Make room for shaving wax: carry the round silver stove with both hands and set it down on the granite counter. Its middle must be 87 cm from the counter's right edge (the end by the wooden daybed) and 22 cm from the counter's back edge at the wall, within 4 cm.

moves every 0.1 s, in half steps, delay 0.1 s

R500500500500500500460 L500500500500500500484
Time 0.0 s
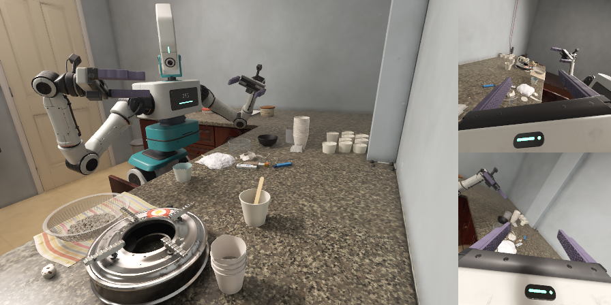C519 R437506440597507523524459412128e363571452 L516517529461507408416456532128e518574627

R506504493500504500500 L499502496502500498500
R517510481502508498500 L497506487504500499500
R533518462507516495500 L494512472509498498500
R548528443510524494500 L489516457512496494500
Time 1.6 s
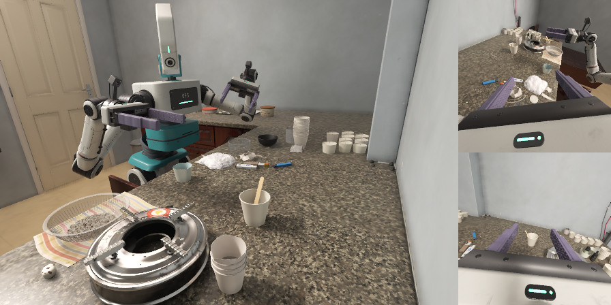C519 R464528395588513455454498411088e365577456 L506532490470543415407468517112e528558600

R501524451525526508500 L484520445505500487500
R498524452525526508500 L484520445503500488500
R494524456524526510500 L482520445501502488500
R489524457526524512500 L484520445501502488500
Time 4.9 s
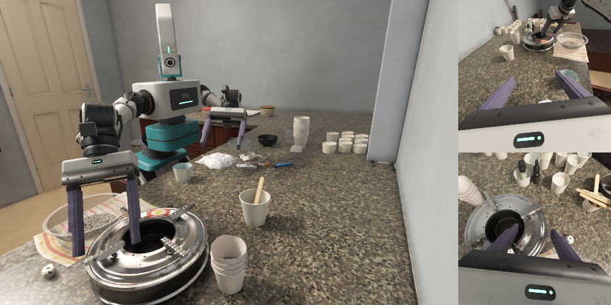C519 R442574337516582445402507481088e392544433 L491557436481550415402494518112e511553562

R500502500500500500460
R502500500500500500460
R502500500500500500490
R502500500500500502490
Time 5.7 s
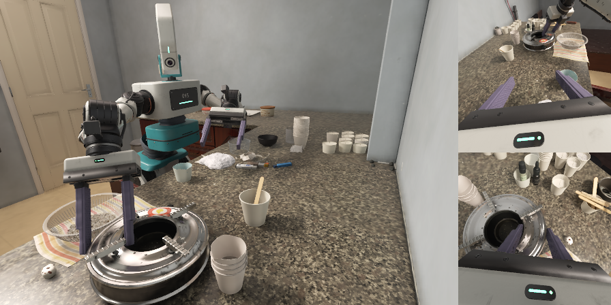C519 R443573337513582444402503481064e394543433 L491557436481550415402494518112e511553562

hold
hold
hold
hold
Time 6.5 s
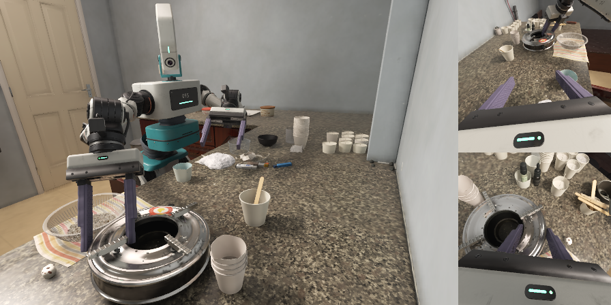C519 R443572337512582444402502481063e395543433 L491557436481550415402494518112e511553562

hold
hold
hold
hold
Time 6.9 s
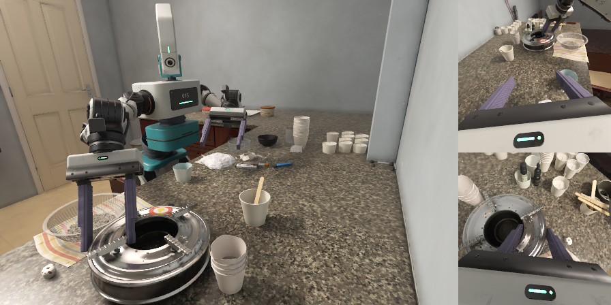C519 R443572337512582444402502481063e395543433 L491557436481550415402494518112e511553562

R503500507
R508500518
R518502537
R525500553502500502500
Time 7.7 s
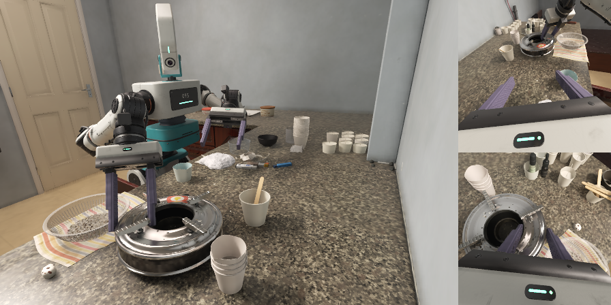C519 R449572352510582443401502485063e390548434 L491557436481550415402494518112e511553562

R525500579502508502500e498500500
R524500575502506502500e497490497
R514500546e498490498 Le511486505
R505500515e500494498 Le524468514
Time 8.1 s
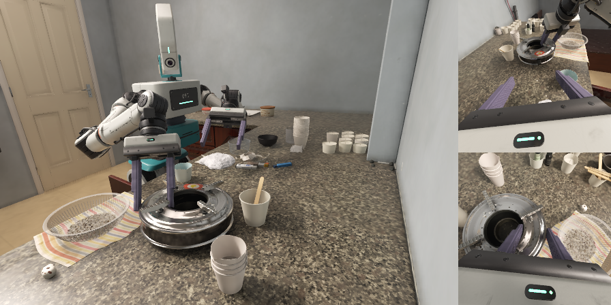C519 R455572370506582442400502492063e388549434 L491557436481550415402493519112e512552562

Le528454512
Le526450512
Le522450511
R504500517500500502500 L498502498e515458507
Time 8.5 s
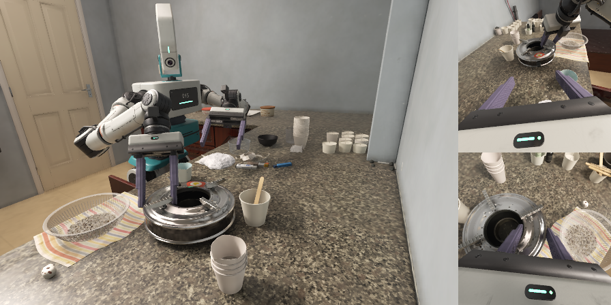C519 R456572371506582443400501492063e388548434 L491557436481550415402494518112e517544564

R516500549500504502500e503490497 L497508493e502482498
R525500573500506502500e505480495 L497520487e494504492
R526500578499504504500e510480494 L493536478
R523500571502502502500e513482495 L489550469
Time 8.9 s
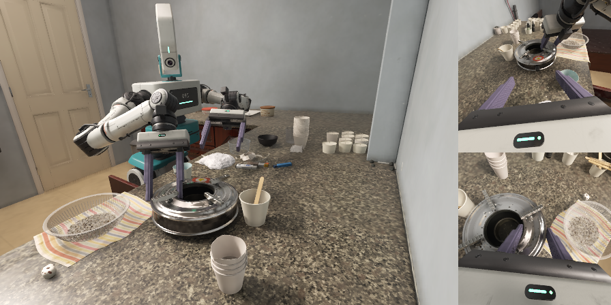C519 R458572380504582443400502496063e388547434 L491559434481550415402493518112e518539564

R519502560e517484496 L486560462500498500500
R517500545e515488497 L486558460
R512500529500498502500e509492498 L487550458
R507500516e509490498 L490536463498500500482
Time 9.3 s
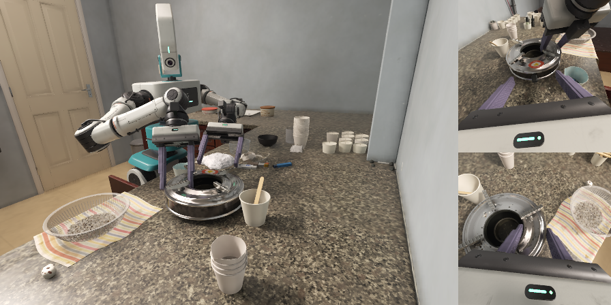C519 R463572393502582443400502498063e391543433 L488571427481550415402493518112e511544558

L494522474
L497510485
L495504493500500500500
hold
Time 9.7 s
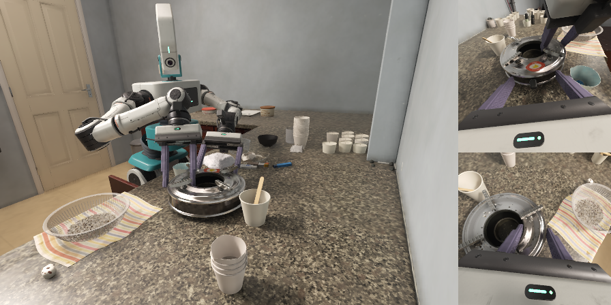C519 R463572394502582443400502499063e391542433 L487577421481550415402494518105e505546553

hold
R503496507 L499492496
R503490507502496500500 L499482496498498498500
R502480509501494496500 L497470495497498495500
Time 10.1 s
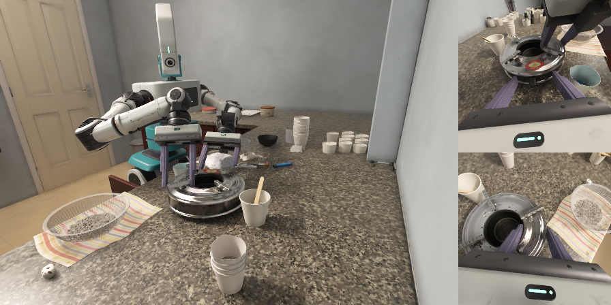C519 R463572394501582442400501500063e391542433 L486577421481550415402494518094e505546553

R502468509500494492500 L499462496497500493500
R502466509500494490500 L499460496497500493500
R503474507502494490500 L499468494497498495500
R505482507 L499480494499498496500
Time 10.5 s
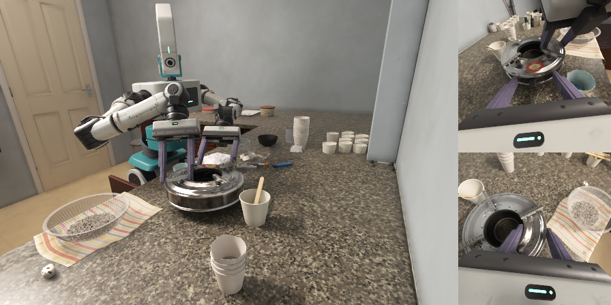C519 R462568394503581442400504501063e391541432 L486570421483550415402498519095e506542553

hold
hold
L499496496498498502500
hold
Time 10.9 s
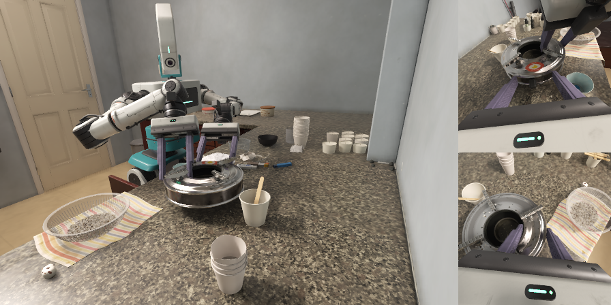C519 R462566394504582442400506501063e390540432 L486568421484551415402500518095e506541552

hold
R512490519 L507492506
R522486532501492496500e509490498 L516488520
R542482548501488496500e519478496 L534484540498494500500
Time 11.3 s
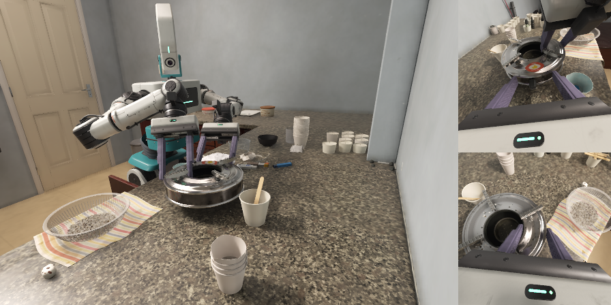C519 R463566395504582442400505501063e391540432 L486568422484550415402500518095e507541553

R563482559503484497500e536468496 L547482554498488500500
R581482557503480497500e552466497 L563482555498484502500
R592484547501476496500e557468501 L571486547498482502500
R597486534501474496500e560476505 L576488536498482500500
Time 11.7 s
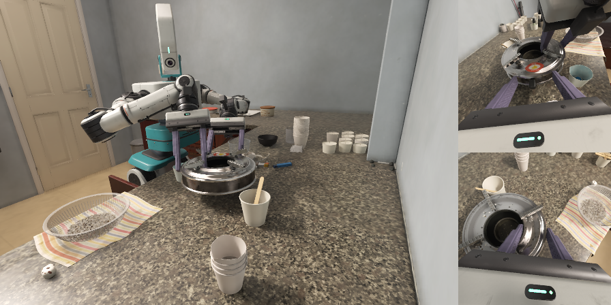C519 R476563406508582443400505493063e403533432 L498565434491550414400500510094e520542567

R601486525501474496500 L578488526498480500500
R604490513501472496500 L579494514498478502500
R604492503501472496500 L579498503498478502500
R602494494501474494500 L579500493500478500500
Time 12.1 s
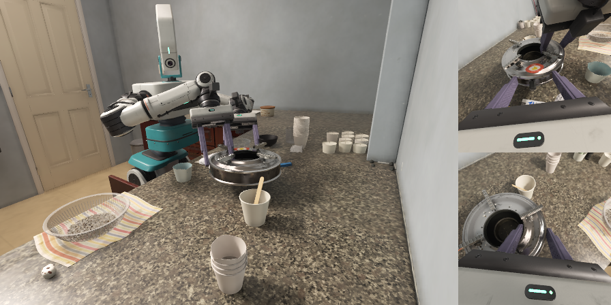C519 R497562409516582445403504478063e418531435 L514564440504549413400500496094e523541572

R601494488501474494500 L579502487500478500500
R599498479501474494500 L577504478498478500500
R596500472501476494500 L574508472498478500500
R591506467501476494500 L569514464498480500500
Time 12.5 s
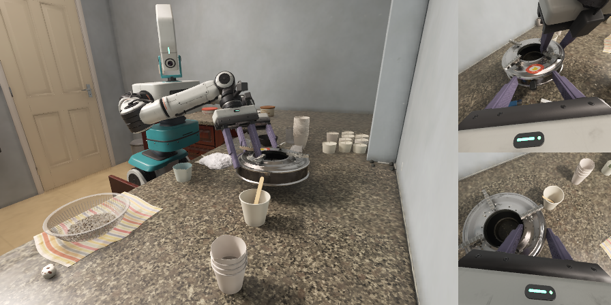C519 R516563405523582448406504465063e428530439 L528564438515549414401500483094e522541570

R586508464501478494500 L568518460498482500500
R577516466501482494500 L562526461498484500500
R566524470501486494500 L551534462498488498500
R546528479501490494500 L537540471498492498500
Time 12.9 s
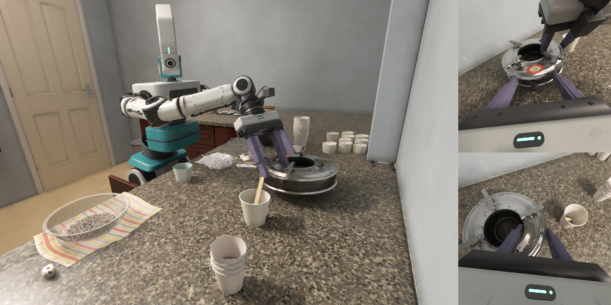C519 R533567396529582451411504454063e442528448 L542568430525548416404499471094e515541561

R529526488 L525538481
R517518498 L513530489500496500500
R511512505 L507526495
R511510505 L507528495
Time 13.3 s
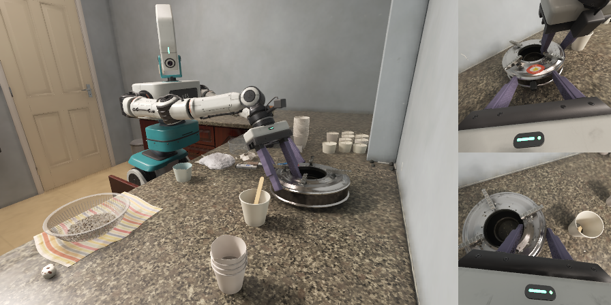C519 R539574391531582452412506452063e451528455 L547574426527546416405500469094e508542555

hold
hold
R511504507500492498500 L506526499
hold
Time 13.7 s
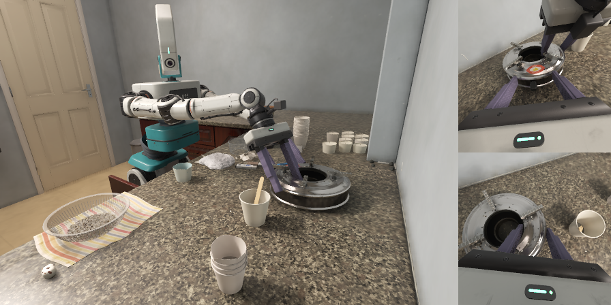C519 R539574391531582453412506453063e451528456 L547574425527545415405499469094e508542555

hold
R510502508498492498525 L506524499506496499533
hold
hold
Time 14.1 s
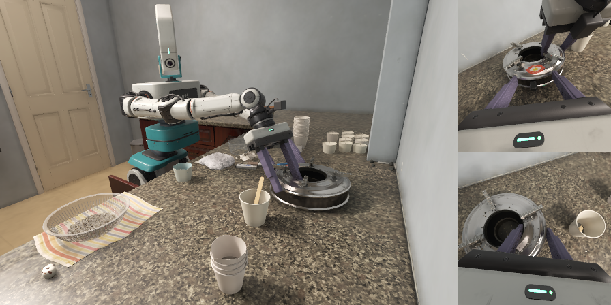C519 R539574392531582453412506452067e451528456 L547575426527545415405499469096e508543555

L502512498
hold
R500498500
R497492503 L498494508
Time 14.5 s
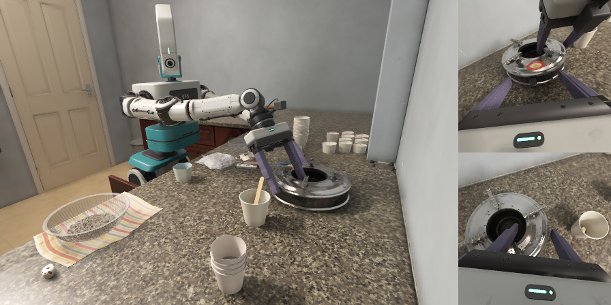C519 R540574392533582453414507450088e449529454 L548577426528547417405500468128e507543554

R492480510 L494486519
R485460521 L490470537
R481446529 L485454550
R479438528 L482440553
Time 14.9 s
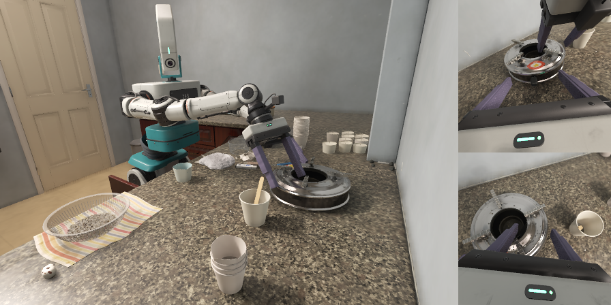C519 R538570395534582453414507450088e446528451 L547574430529547417405500467128e513543560

R479436528 L482434551e542474548
R480438526 L483432547e535468545
R482442525 L484438544
R488458518 L489454532
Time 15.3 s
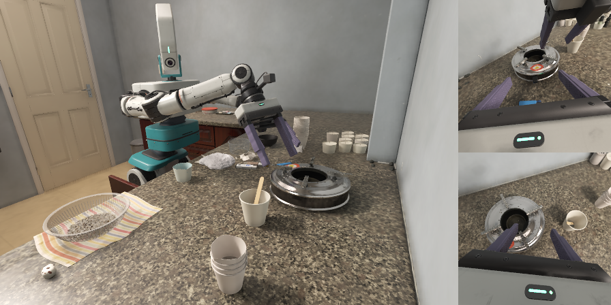C519 R534556401534582453414507450088e441524447 L543560441529547417406500467128e523538572

R492474510 L493472521
R497488505 L498486510
hold
hold
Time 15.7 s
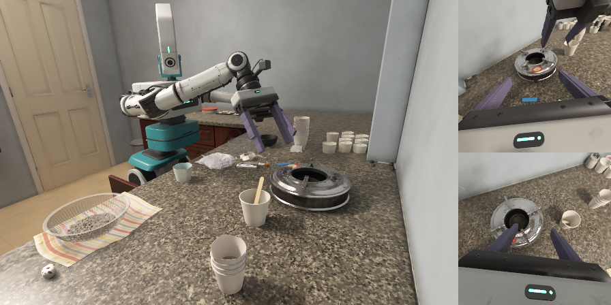C519 R532549404534582453414507450088e440521446 L541553446529547417405500467128e526536576

hold
hold
hold
hold
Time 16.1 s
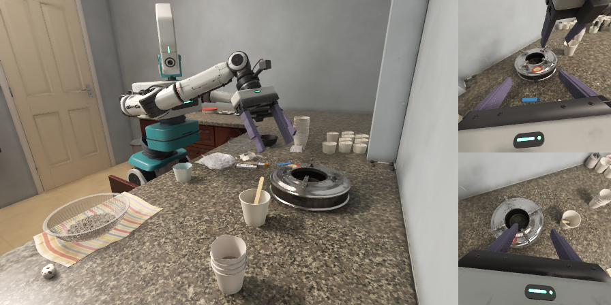C519 R532549404534582453414507450088e440521446 L541553446529547417405500468128e526536576

hold
hold
hold
hold
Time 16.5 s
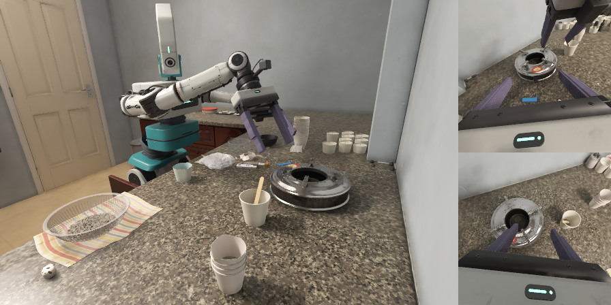C519 R532549404534582453414507450088e440521446 L541553446529547417405500468128e526536576

done
